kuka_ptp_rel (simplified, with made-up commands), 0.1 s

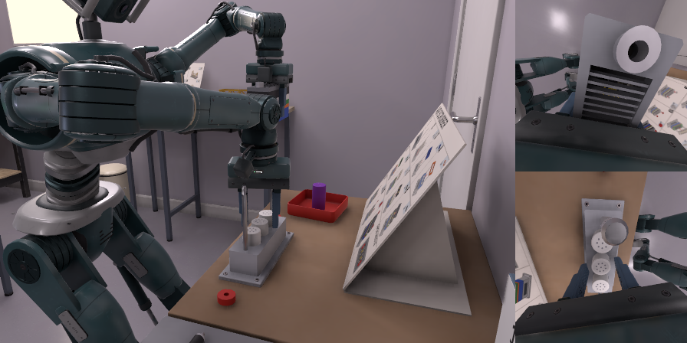R joints 97 40 -103 109 -87 79 151, 426 -136 76, -1 3 -100, -99 -12 0, 47. L joints 138 45 -123 115 -58 82 139, 383 194 232, -2 0 -100, 99 -15 -1, 56. Torso joints 354. Base. Camera 573 -824 393, -20 93 -30, 98 21 -1

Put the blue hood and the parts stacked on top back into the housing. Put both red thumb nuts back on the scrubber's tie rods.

R: PTP_REL {A1 1.65, A2 0.22, A3 1.33, A4 0.11, A5 1.94, A6 1.89, A7 -0.17}
L: PTP_REL {A1 -0.80, A2 -2.48, A3 0.86, A4 -0.84, A5 0.65, A6 -0.89, A7 1.33}
L: GRIP(42.5)
